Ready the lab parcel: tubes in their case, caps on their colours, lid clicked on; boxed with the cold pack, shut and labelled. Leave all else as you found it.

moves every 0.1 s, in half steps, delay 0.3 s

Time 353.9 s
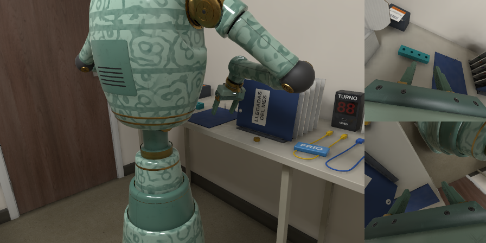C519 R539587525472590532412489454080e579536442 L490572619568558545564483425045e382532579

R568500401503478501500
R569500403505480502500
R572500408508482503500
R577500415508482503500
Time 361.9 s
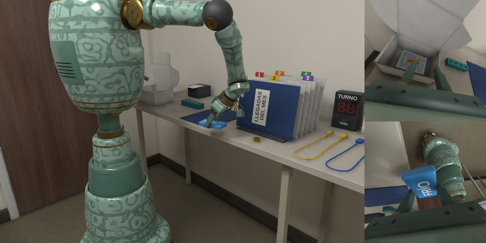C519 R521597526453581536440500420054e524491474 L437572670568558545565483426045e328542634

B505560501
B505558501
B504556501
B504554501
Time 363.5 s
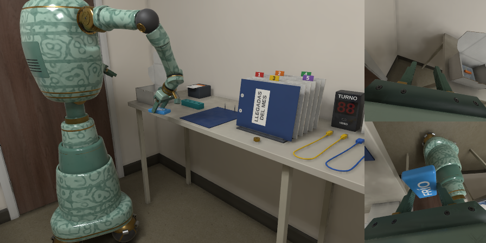C519 R462597583453581535440500420054e465491531 L377572726568558546565483426045e268542690

hold
hold
hold
hold
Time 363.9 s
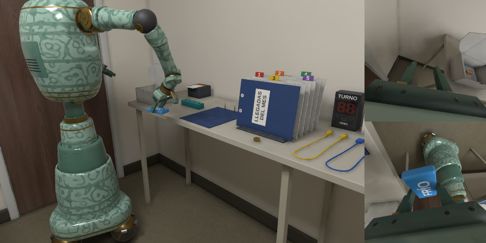C519 R460597585453581535440500420054e463491533 L375572729568558546565483426045e266542692

hold
R499498512
R499494528503502501500
R499490550504506503500
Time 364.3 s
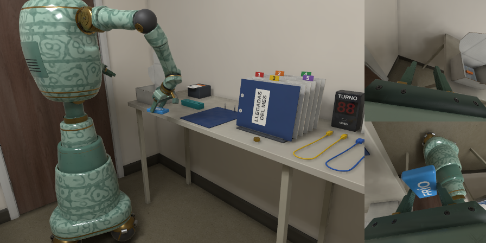C519 R460597585453581535440500420054e464491533 L375572729568558546565483426045e266542692

R498486569505508504500
R497480590505508504500
R495474599506508503500
R494470605506508503500
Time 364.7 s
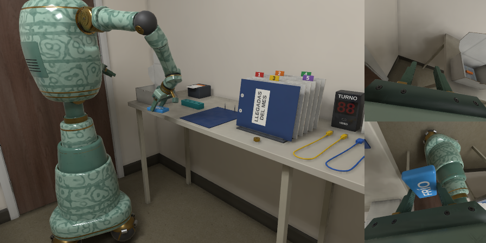C519 R460597589453580537439501421054e463494533 L375572729568558546565483426045e266542692

R492468606506508503500
R490466607505508502500
R488466603504508503500
R486468602503508501500
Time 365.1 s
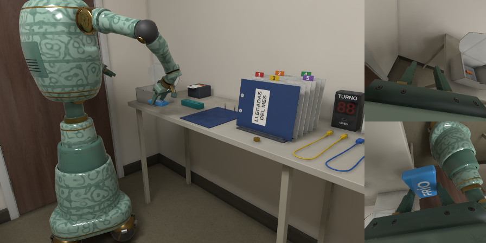C519 R459592611453577543434502425054e463502536 L375572729567558546565483426045e266542692

R485472600500508500500
R483478601500506500500
R481480602497506499500
R479486603496508497500
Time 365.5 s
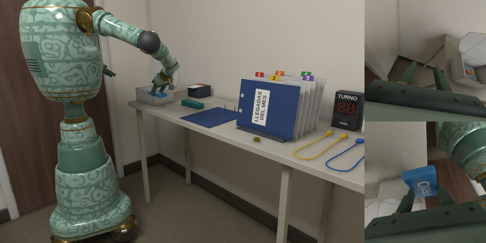C519 R456585634454575548430503428054e465513543 L375572728567558546565483426045e266542692

R479490603496508497500
R478496604495508498500
R477502602494508497500
R479504590494508497500
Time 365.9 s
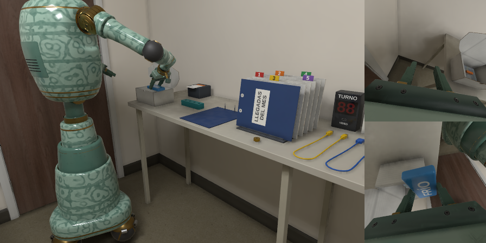C519 R453581653457576548427502431054e466523559 L375572729567558546565483426045e266542692

R482504577495506496500
R487504554496504497500
R492504531497504499500
R498502513
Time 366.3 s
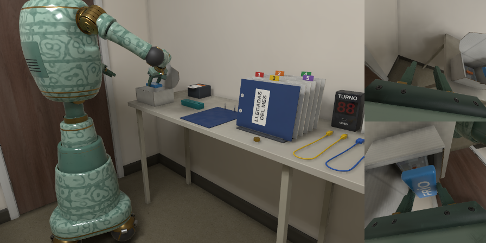C519 R448581677461579547423500436054e465529579 L375572729567558546565483426045e266542692

hold
hold
hold
hold
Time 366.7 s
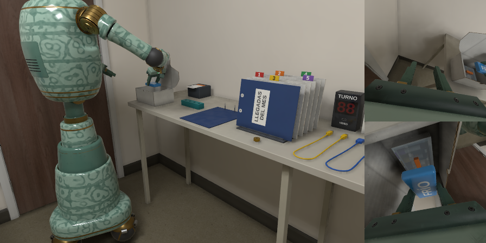C519 R446581686463581546422500438054e463531588 L375572729568558546565483426045e266542692

R501506502
R503516505
R504530507
R504544507
R503552505
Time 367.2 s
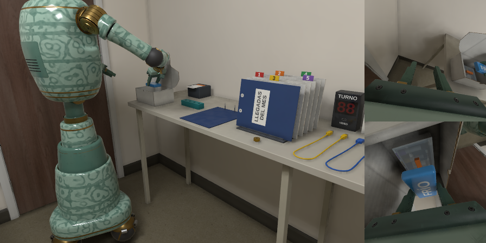C519 R446583686463581546422500438054e463531588 L375572729568558546565483426045e266542692

R501550502
R500540500
R500528500
R502516499
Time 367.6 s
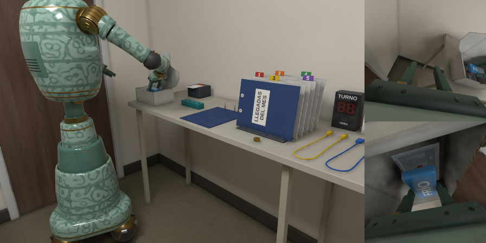C519 R447592688463581546422500438054e460535591 L375572729567558546565483426045e266542692

R500508500499500498512
hold
R500504500500500500500
hold
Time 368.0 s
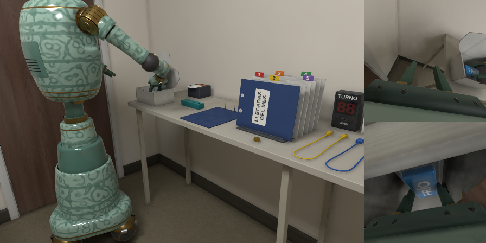C519 R447597688463581546422500438054e458537592 L375572729568558546565483426045e266542692

R499498498
hold
hold
hold
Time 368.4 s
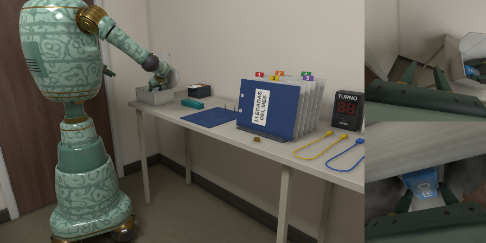C519 R447598688463581546422500438066e457537592 L375572729568558546565483426045e266542692

R500490500 L506498499500504500500
R500480500 L515496499503508501500
R500466500e518482495 L529494499505516502500
R501454497500496496500 L541490497505522502511
R503448494502484486500 L551488498506526503500
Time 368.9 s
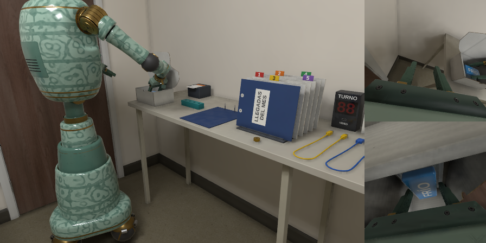C519 R447597688463581546422500438066e458537592 L375572728568558545564483425045e267542692

R504448491505472475500 L555486498506528503500
R509456486508456460500 L557486497506528503500
R515462481511442447500 L557486497506528503500
R521466475513436439500 L557486497504526503500
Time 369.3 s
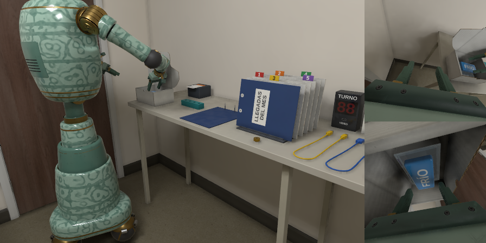C519 R447589687465582545425504434066e462533590 L384570728573557537553487416056e272540699

R525466469513434434500 L557486497504524503500
R529464465512432433500 L559486496504522503500
R536462461512434433490 L557488497505520504500
R544462455513436434500 L557488497505520504500e557490522
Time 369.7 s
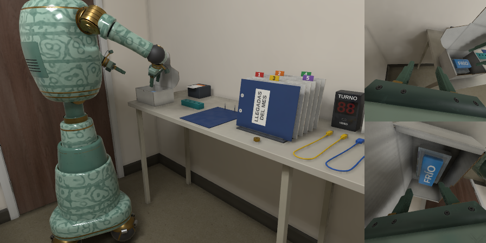C519 R450580683481589541462532413066e466527588 L397568728578558524535492407056e281537708

R552462448512436437500 L555488498504520503500e558488520
R560466442514438441500 L555488498502520504500e558484520
R568468440515438442500 L555490498503520505500e561482518
R574472443515436442500 L555492496503520505500e560482516
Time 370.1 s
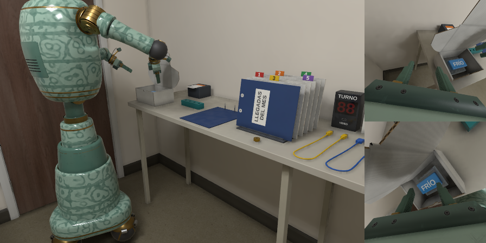C519 R458572675505588547527544415056e470521577 L409565727579560513520496402056e294535714

R575478450516434444500 L551492498503520505500e557482513
R563486465514442450500 L539494498503516505500e547482512
R553488477513450455500 L530496498502512504500e536460522
R534492487509464470500 L520498499501508502500e522448529
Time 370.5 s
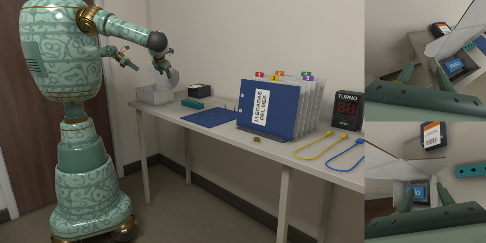C519 R472565663516577562578528445056e471511557 L422564727578562502505498400056e306531718

R520494494506478481500 L508498503e513452525
R508498498502488490500 L503500501e505474513
L500498500
hold
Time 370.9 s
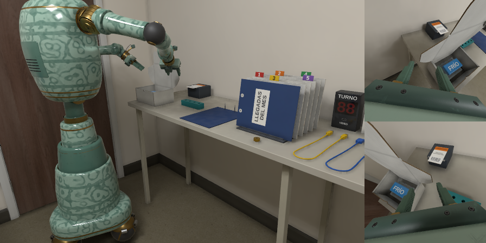C519 R484563657514566574598504479056e470503548 L429563726577564496495500400056e314523723

hold
hold
hold
hold
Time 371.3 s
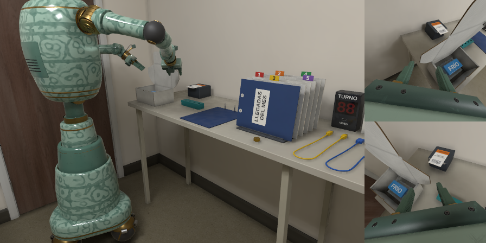C519 R485563657513564575599500484056e470502547 L429563727577564495494500400056e315520724

R498498501
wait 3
R498502505 L506502499e508490503
R500506513 L515506499e519480506
R505514527501498502500 L529514499500502500500e537464510
R506518533 L535520498e549446513
R505512522 L523514501e543438514
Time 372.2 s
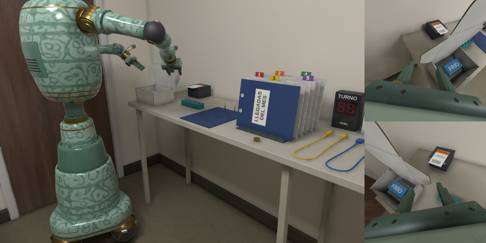C519 R485563657513564575599500484056e470502548 L430563726577564495494500400056e316519724

R502502508 Le527438513
Le521442509
R497498499 Le522444507
L498498501501498502500e524446503
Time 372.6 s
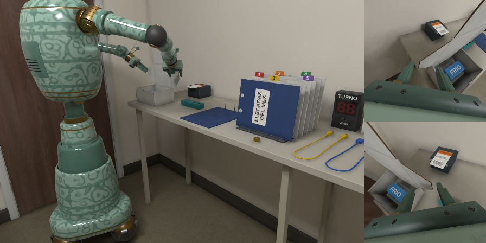C519 R486566663511564576599501485056e471506553 L436567726576564495493500400056e324509727

L500500500e527448500
Le529450496
Le529456494
R499498498500500500494 L498498501500500500494e520466494
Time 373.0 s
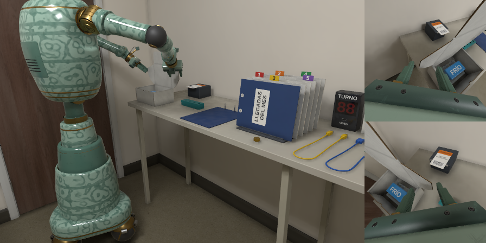C519 R485566663512564576599500485056e471507553 L436567726576564495494500400056e329497728

R502506508 L509508500e530480489
R504518525 L526518498e553490477
R504524529 L530522498e552498475
R505518522 L524516499
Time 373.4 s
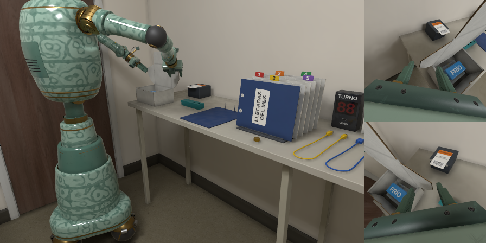C519 R486566663511564576599501485050e471507553 L436567726576564495494500400049e334488727

R500508509500502500500 L509512495
R493500499500504500500 L498504492500494500500
R488500490499512498500 L490502485500488500500
R483500489499518498500 L482500487500482500500
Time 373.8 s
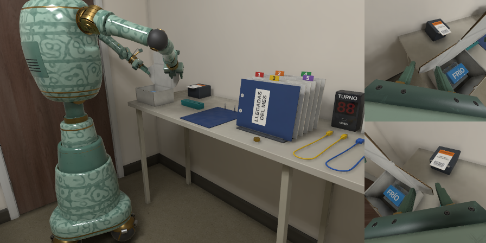C519 R487570668511564576599501485050e472510558 L441571726576565495494500400050e344487723

R477500487500524500475 L478496489502476499475
R475498486500528500500 L481496481502472499500
R468500490500530500480 L485498472500470500471
R464500496502532499500 L490500464499470498500
